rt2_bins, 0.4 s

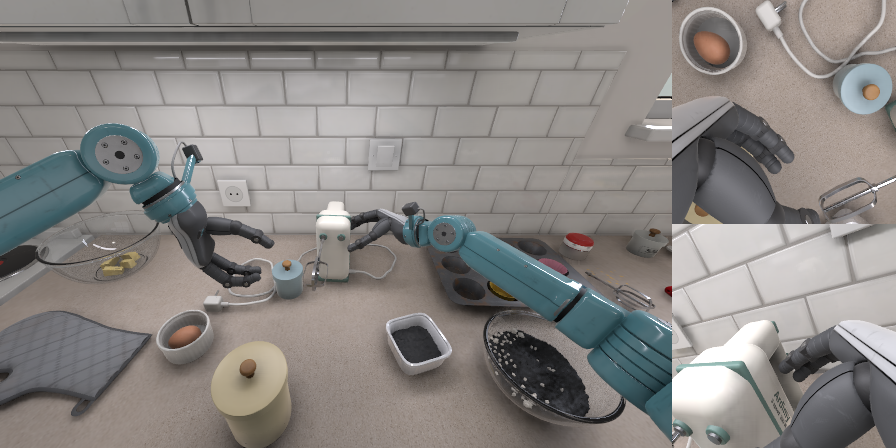R 671 -39 128, 3 88 -47, 100 -3 1, 86, tips 15 -3 125, 22 96 126, 4 100 125. L 496 129 198, 13 -89 -45, 11 -43 89, 46, tips 15 -16 124, 21 -77 125, 4 -78 125. Base. Head 0 31. Camera 160 0 468, 85 0 -52, 0 -100 0

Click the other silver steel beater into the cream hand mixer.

0 127 101 144 128 128 128 14 128 127 128 127 129 128 128 128 128 128 128 128 128 128 128 132 128 128 128 128 128 128 128 128 128 128 128 128 128 128
